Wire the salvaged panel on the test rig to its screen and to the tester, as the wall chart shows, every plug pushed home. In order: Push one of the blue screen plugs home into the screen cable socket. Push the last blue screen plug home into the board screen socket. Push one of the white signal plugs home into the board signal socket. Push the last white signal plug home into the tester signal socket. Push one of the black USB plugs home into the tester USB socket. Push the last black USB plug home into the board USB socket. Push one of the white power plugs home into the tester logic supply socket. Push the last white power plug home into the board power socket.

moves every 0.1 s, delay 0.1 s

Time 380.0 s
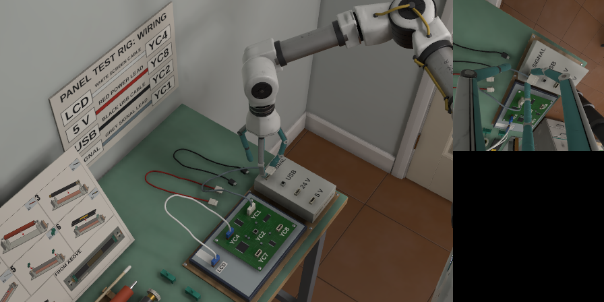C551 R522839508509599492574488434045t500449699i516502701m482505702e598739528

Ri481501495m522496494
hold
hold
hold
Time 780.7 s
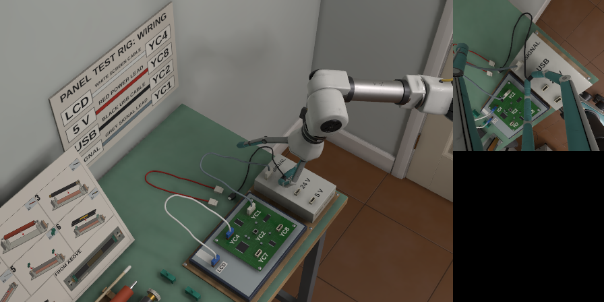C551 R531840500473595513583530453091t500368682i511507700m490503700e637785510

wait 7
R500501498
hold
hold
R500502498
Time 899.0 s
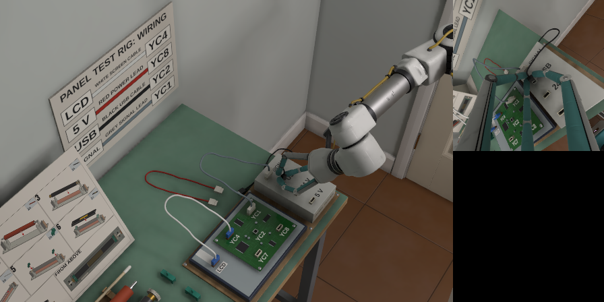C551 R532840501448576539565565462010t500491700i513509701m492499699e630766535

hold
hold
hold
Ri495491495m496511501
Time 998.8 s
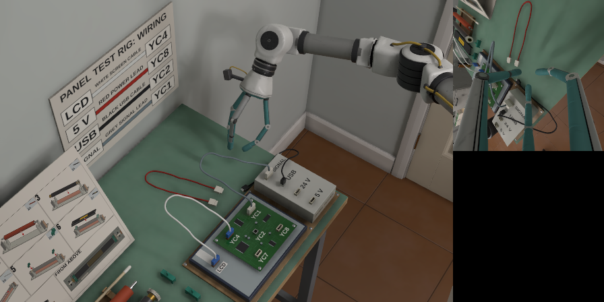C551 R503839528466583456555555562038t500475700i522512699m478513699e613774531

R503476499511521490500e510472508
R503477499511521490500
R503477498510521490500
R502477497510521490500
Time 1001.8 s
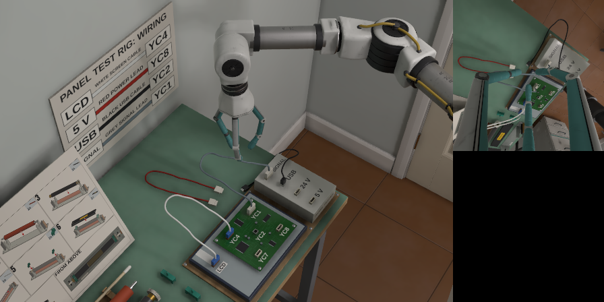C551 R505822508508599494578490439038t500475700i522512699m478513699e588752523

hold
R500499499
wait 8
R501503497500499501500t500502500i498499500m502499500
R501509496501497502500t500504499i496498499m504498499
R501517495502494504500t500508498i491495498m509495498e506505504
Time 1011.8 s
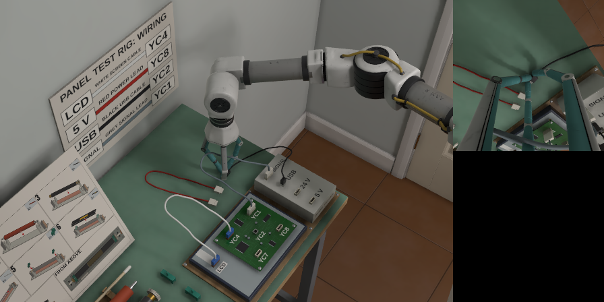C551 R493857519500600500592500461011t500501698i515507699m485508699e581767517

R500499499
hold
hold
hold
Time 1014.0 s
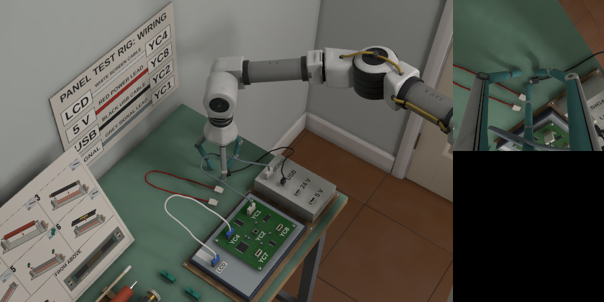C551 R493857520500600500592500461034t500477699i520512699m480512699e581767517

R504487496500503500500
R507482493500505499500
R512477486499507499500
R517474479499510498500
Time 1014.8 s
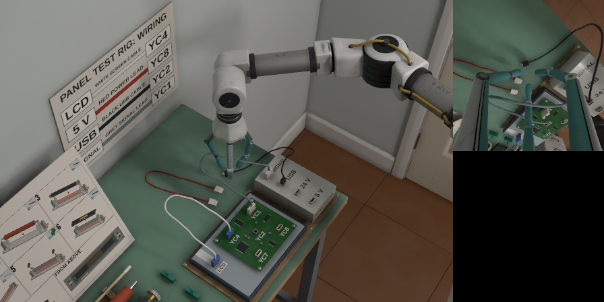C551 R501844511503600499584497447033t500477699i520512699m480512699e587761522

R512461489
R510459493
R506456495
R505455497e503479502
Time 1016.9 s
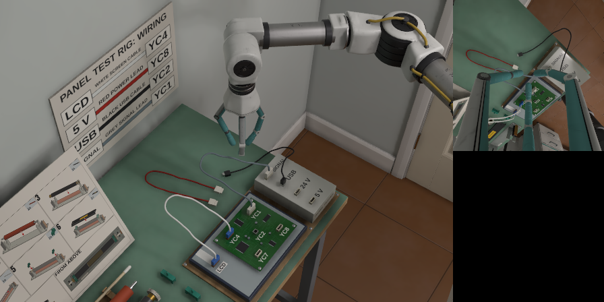C551 R505820512498600500589501455023t500481698i515509698m485509698e595750526

R509495525503478510500t500499501i502501501m499501501
R509496526503477511500
R509497526503477511500
R508498524502477511500
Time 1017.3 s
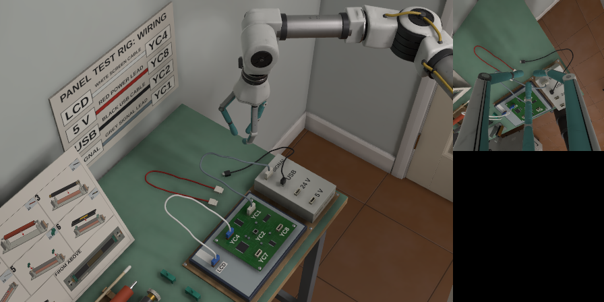C551 R507819520487599501597513478026t500481699i517510699m484509699e605751531

R507501522502477511500
R505507516499478512500
R503511512497478513500
R502515509496478513500
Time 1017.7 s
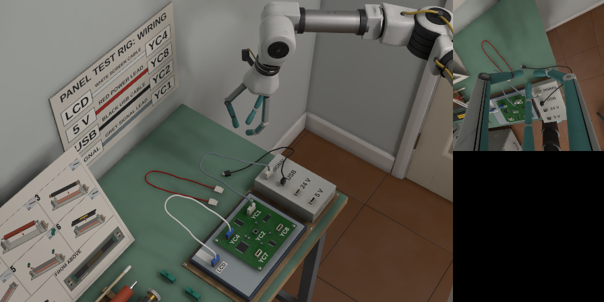C551 R508820526475597497597525502026t500481699i517510699m484509699e616754534

R501516508496478514500
R501517507495479514500
R501518507495479514500
R501517508495479513500
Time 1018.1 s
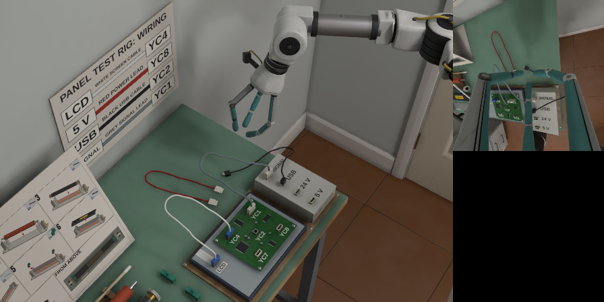C551 R508826528463592485589539523026t500481699i517510699m484509699e624761535

R500518508495479513500
R500517508495479514500
R500518508495479514500
R499518507495479514500
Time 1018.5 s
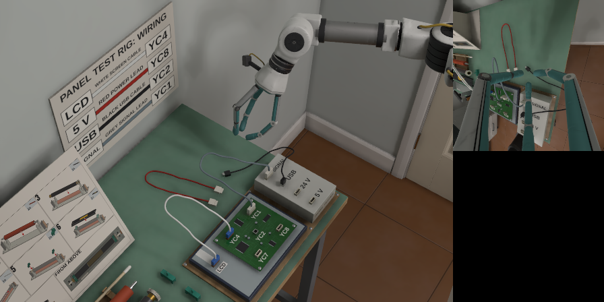C551 R507831530456585471575553539026t500481699i517510699m484509699e627767535

R498519506495479514500
R496522501495482512500
R494525496495486510500
R492529490496489508500
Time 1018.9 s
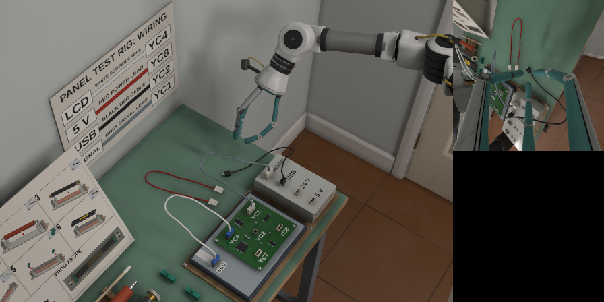C551 R506838531453577457558564550026t500481699i517510699m484509699e625775533

R490530487496492506500
R491528487496494505500e484519491
R493522489497495504500
R496513492
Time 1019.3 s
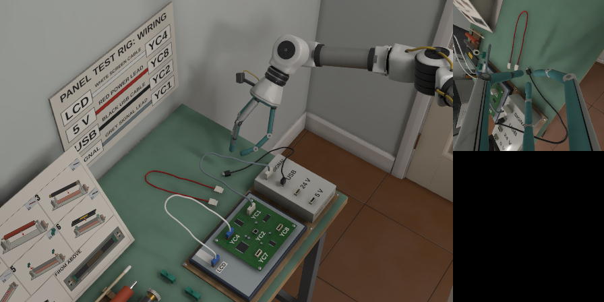C551 R503846527452572449550570551026t500481699i517510699m484509699e621781530

hold
hold
R500499498
hold
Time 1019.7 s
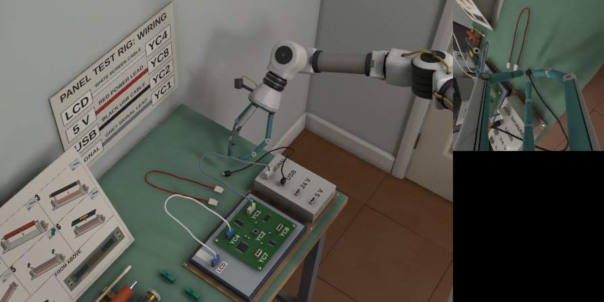C551 R502848526452571449548571552026t500481699i517510699m484509699e620782530

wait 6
R500500496500501500500
R499502493500502500500
R497505489500504500500
R496506487500505500500
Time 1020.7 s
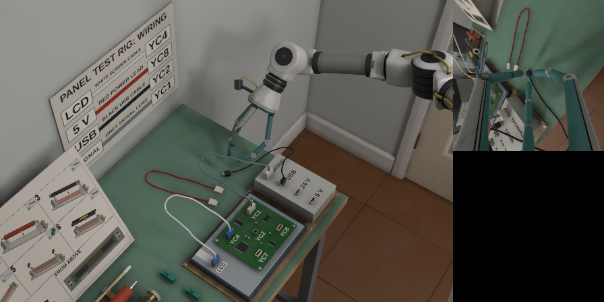C551 R502849525451571449549571551026t500481699i517510699m484509699e621783530

R495508485500506500500
R495509484500506500500
R495508485500505500500
R495507487500504500500
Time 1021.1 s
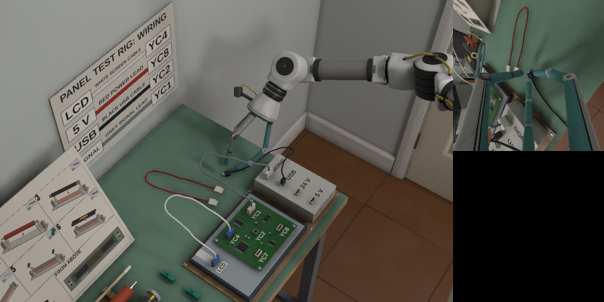C551 R500852521448571452553571547026t500481699i517510699m484509699e622784530

R496506491
R496506493
R497505494
R497505495
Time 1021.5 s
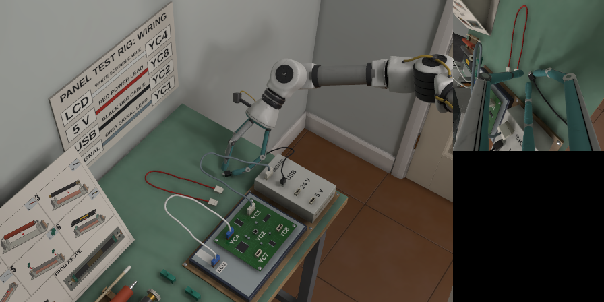C551 R498854519447571453554571546026t500481699i517510699m484509699e622785529

R497504495
R498503496
hold
hold
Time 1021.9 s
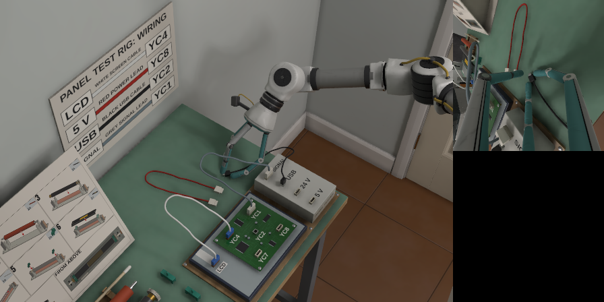C551 R497856518447571453553571546026t500481699i517510699m484509699e621786529

hold
hold
R500499499
hold
hold
hold
hold
R501500498
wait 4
R500499499i500501501m499501501
hold
hold
R500499498m499502500
Ri500502500
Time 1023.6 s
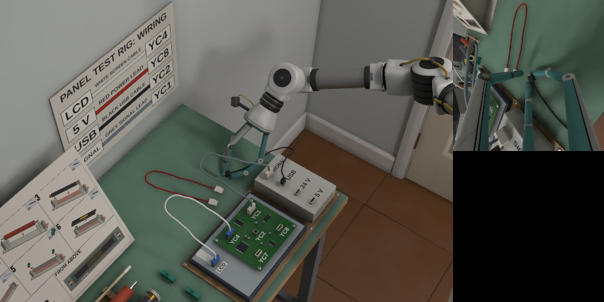C551 R497856518447571453553571546025t500481699i516509699m484509699e621786529

Rm498502500
hold
Rt500502500i497500500m501500500
Rt500505500i496498500m503498500
Ri496498500
Rt500505500i496498500m504498500
Rt500505500i496498500m504498500
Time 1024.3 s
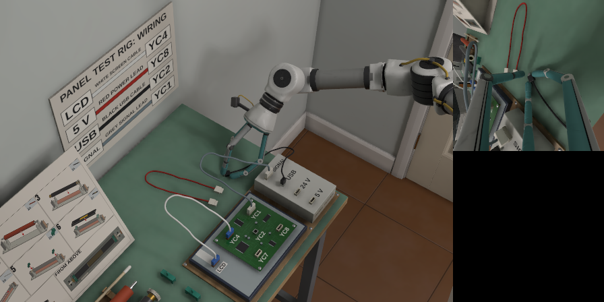C551 R497856518447571453554571546018t500485699i513507699m485508699e621786529

Rt500505500i499500500m500501500
Rt500505500i500501500
Rt500505500
Rt500505500
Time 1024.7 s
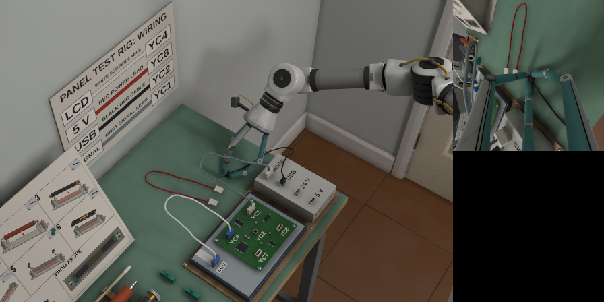C551 R497856518447571453554571546014t500492699i513507700m485508699e621786529

Rt500505500
Rt500501499i495497498m504498499
Rt500504497i490494496m509495497
hold
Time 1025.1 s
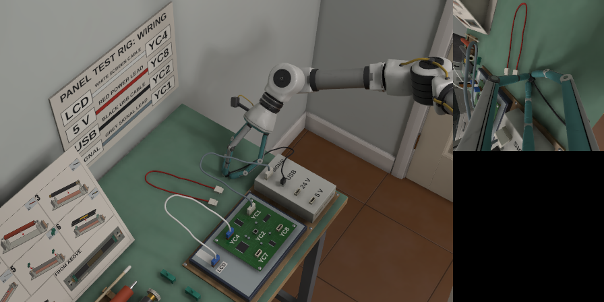C551 R497856518447571453553571546010t500496699i512506699m486508699e621786529

Rt500504498i491496497m509496497
Rt500503500
hold
hold
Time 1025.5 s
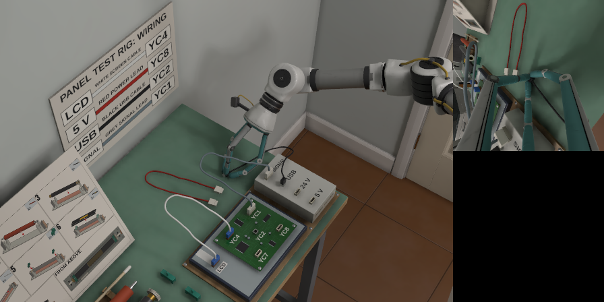C551 R497856518447571453553571546006t500498698i511504699m487506699e621786529

Ri490498497
hold
hold
hold
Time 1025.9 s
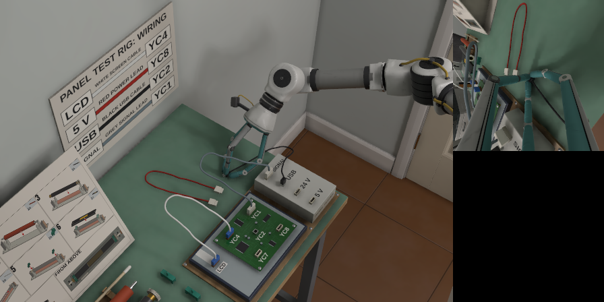C551 R497856518447571453553571546006t500498698i511505699m487506699e621786529

hold
R500498500
R499498501500501500500
R498497503
R496497504500503500500
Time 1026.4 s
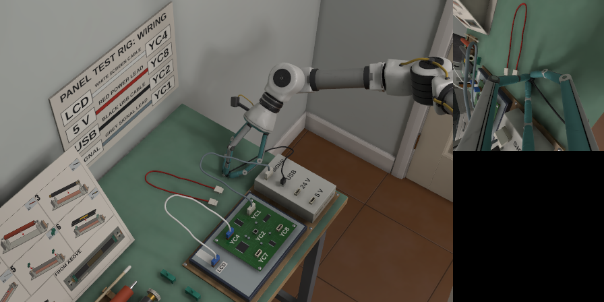C551 R497856518447571453554571546006t500498698i511505699m487506699e620786529

R494497505501509500500
R493498504501516500500
R493498504501521500500m509497498
R493498503500523500500
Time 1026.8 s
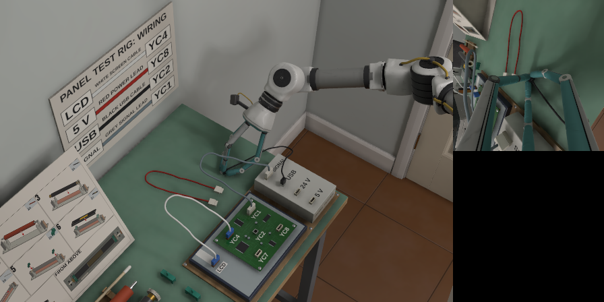C551 R495856521442571460558570541006t500498698i511505699m487506699e623785529

R492498503500523500500
R492498503500523500500m509497497
R493498502500518501500
R496499501500513501500i490498497
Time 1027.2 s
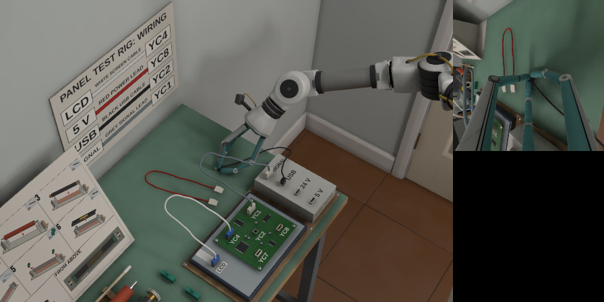C551 R492856523435571475567570525006t500498698i511505699m487507699e626783531

hold
hold
hold
hold
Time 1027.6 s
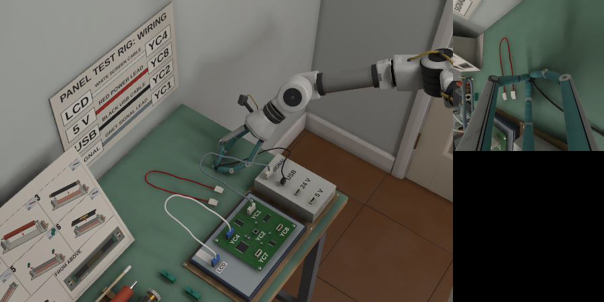C551 R491856524432571481568571519006t500498698i511505699m487507699e626782531

hold
Rt500501500i495499499m505499499
Rt500501500i500500501m500500501
Rt500499500i501500500m499500500
Rt500498500i501501500m499501500
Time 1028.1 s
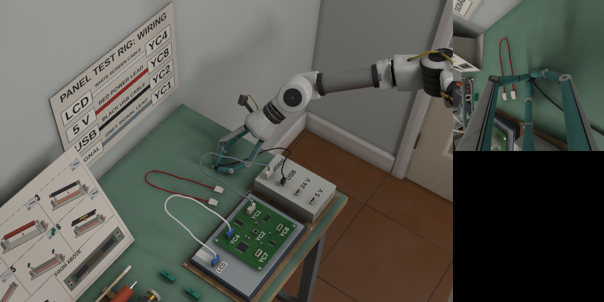C551 R491856524432571481568571519007t500498698i512505700m486507700e626782531

Rt500497500i501501499m498501499
Rt500497500i502502499m498502499
Rt500487501i507504500m493504500
Rt500487501i505504500m495503500
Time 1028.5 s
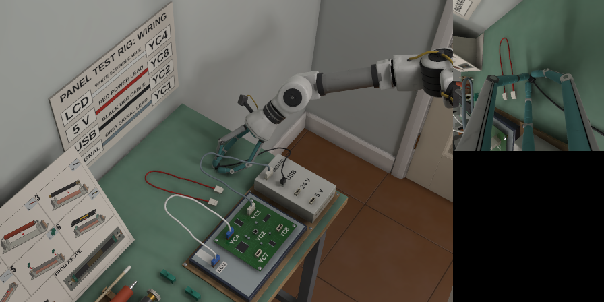C551 R491856524432571480568571519013t500495698i514507699m484509699e626782531

Rt500489501i502502501m497502501
hold
Rt500498500i499500500
hold
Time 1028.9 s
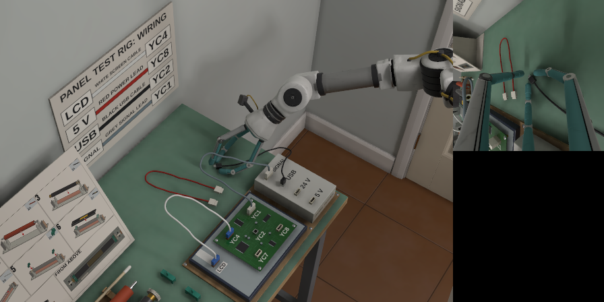C551 R491856524432571480568571519027t500482699i517509700m481510699e626782531

Rm499502500
hold
hold
R500498498m499503501
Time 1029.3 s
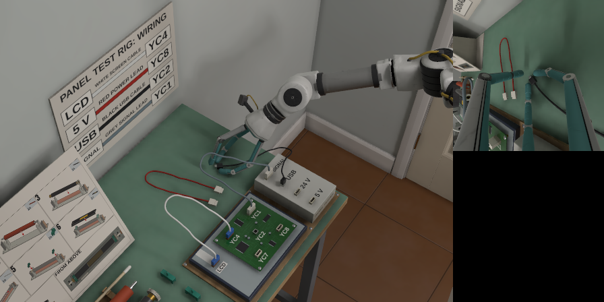C551 R491856524432571480568571519027t500481699i517509699m481510699e626782531

R500497498
hold
Rm498503501
hold
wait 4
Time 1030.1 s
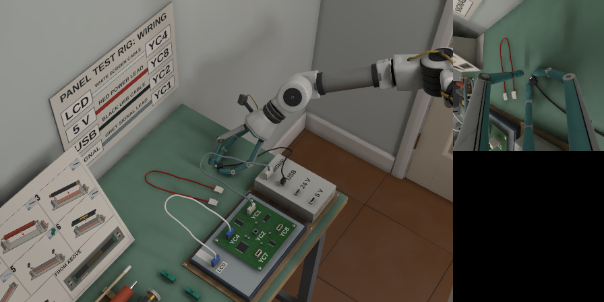C551 R490856524432571480568571519028t500481699i517509699m481512700e626782531

hold
Rm498502500
R501499498500501500500
R502499498500502500500
R503499498500505501500m498501500
R504499498500507501500
R505499497500509502500m499501501
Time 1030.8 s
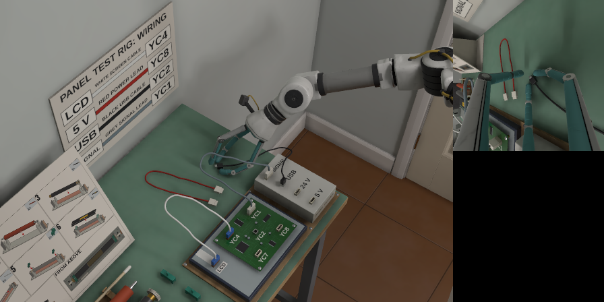C551 R491856524431570483568571517028t500481699i517509699m480511699e627781531

R505499497500510502500
R506499497500510502500
R506499497500510502500
R505499497500509502500
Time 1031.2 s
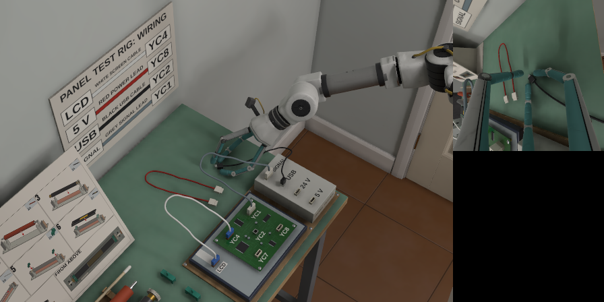C551 R492856524428569491568573509028t500481699i517509699m480510700e629778532

R504499497500508502500e503490503
R503499496500506502500m500503500
hold
Rm500503500
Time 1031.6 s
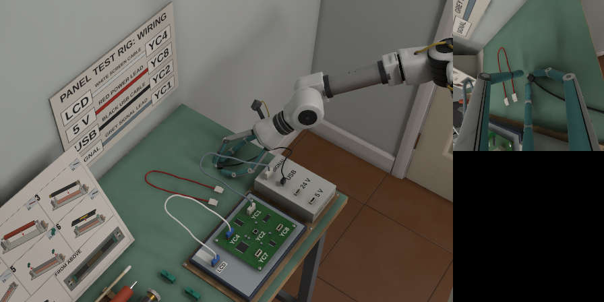C551 R493856524426567496567574504028t500481699i517509699m480511700e630775533

hold
Rm500502500
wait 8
Rm500502501
hold
R501499498
hold
hold
Rt500505500i496498500m505498500
hold
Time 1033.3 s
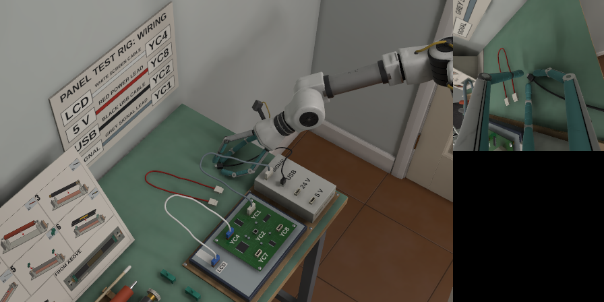C551 R493856524426567496567574504028t500481699i517509699m481511700e630775533

Ri496498500m505497500
Rt500505500i496498500m505497500
Ri496498500m505497500
Rt500505500i496498500m505497500
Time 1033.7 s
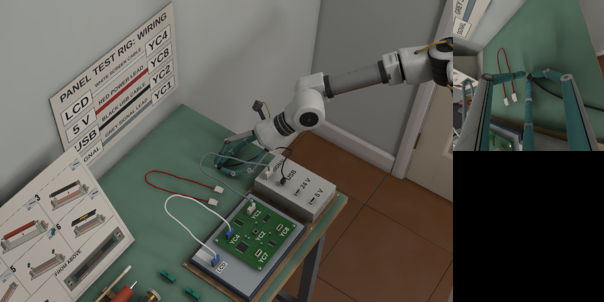C551 R493856524426567496567574504015t500488699i512507700m487508700e630775533

Rt500505500i500501500m501500499
Rt500505500
Rt500505500i500501499
Rt500501500i497499499m502499499
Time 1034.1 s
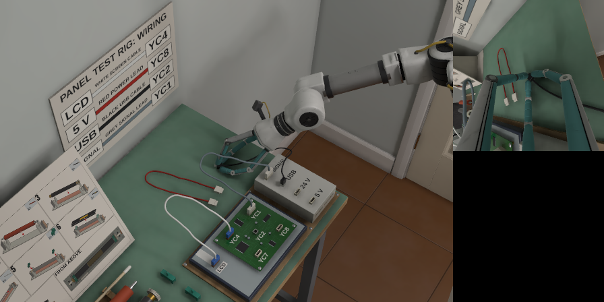C551 R493856524426567496567574504011t500494699i513507700m487507700e630775533

Rt500503498i492495497m508496497
Rt500505497i488493496m512493496
Rt500506497
Ri489496496
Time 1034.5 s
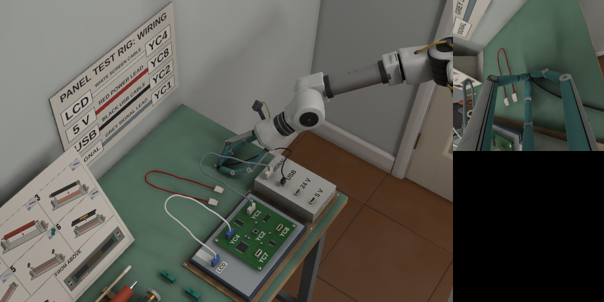C551 R493856524426567496567574504005t500498698i511504699m489504699e630775533

Rt500503499m511497496
Ri489497496
hold
hold
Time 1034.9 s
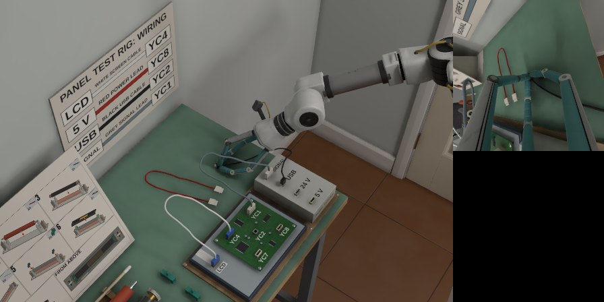C551 R493856524426567496567574504005t500498697i511504699m489504699e630775533

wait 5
Ri488497496m512497496
hold
hold
hold
Ri488498496
R501498497
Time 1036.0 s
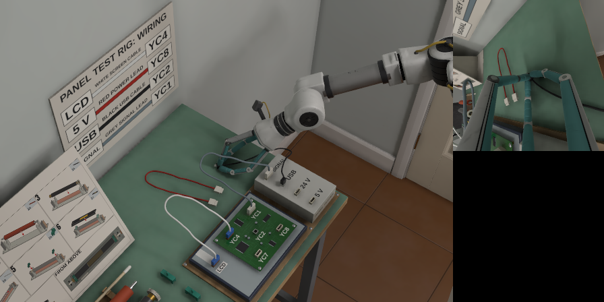C551 R493856524426567496567574504004t500498697i511504699m489505699e630775533

hold
hold
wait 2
Rm512498496
hold
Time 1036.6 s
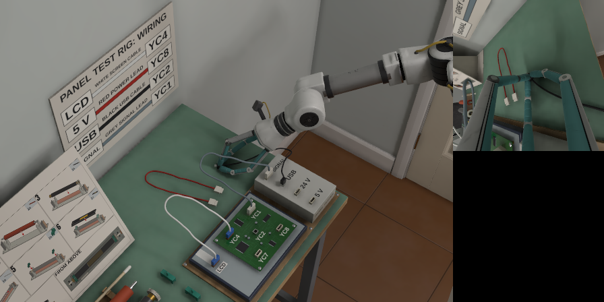C551 R493856524426567496567574504004t500498697i511504699m489505699e630775533

hold
Rt500502500m512497496
Rt500501500i493499498m507498498
Rt500500499i499500500m501500500
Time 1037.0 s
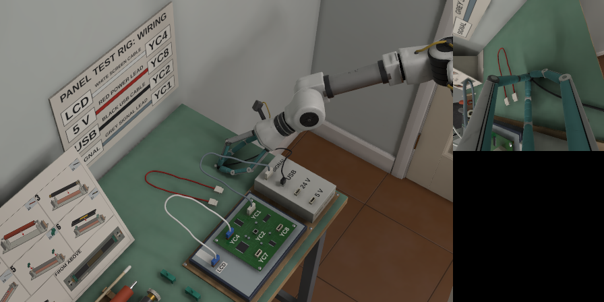C551 R493856524426567496567574504005t500498698i511504699m489505699e630775533

Rt500499500i501500500m499500500
Rt500498500i501501500m499501500
Rt500497500i502501499m498501499
Rt500497500i502502500m498502500
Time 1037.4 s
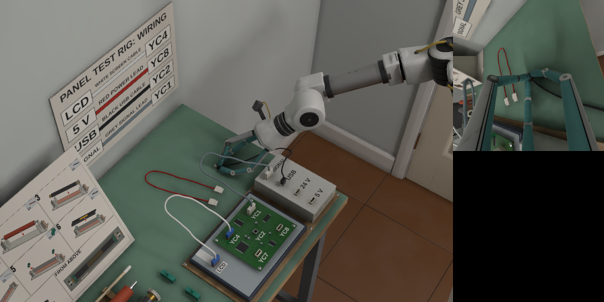C551 R493856524426567496567574504008t500497698i513505699m487506699e630775533

Rt500491501i503503500m496503500
Rt500490502m498502501
Ri500501500m500501500
Rt500496501m502500500
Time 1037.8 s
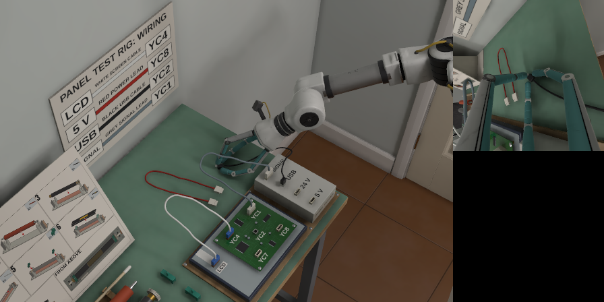C551 R493856524426567496567574504020t500487699i516508699m484508699e630775533

Ri498500500
hold
Rt500499500
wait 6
R500499498
R500500498
hold
hold
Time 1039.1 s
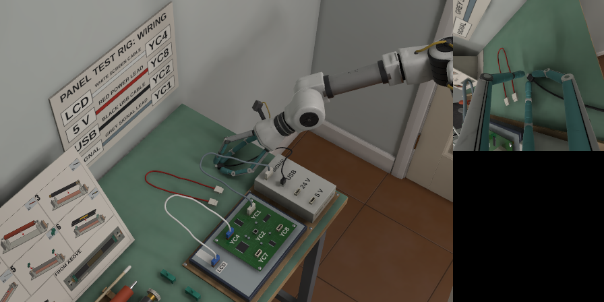C551 R493856524426567496567574504020t500484699i514508699m486508699e630775533

hold
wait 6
R500499498500499500500
R500500498500498500500
R500500499
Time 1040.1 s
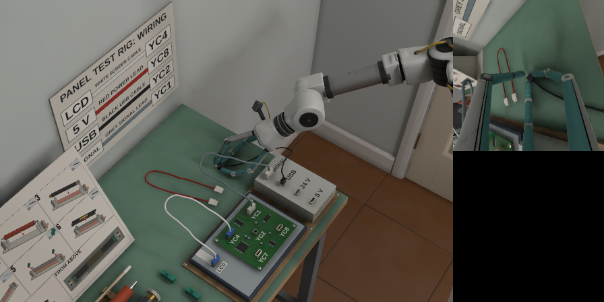C551 R493856524426567496567574504020t500484699i514508699m486508699e630775533

hold
hold
hold
Ri501501501
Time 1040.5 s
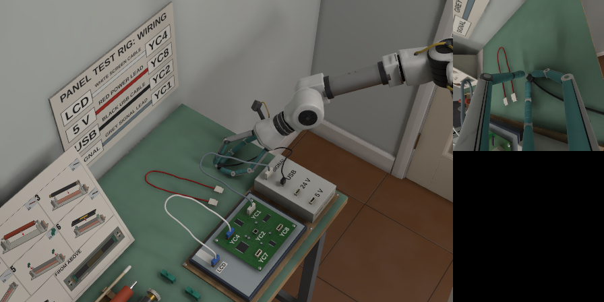C551 R493856524426567495567574505019t500484699i514507699m486507699e630776533

Rm500501501
hold
Ri501502501m500502501
Rt500502500i498500500m503500500
Rt500505500i495498500m505498500
hold
Rt500505500i499500500m501500500
Rt500505500
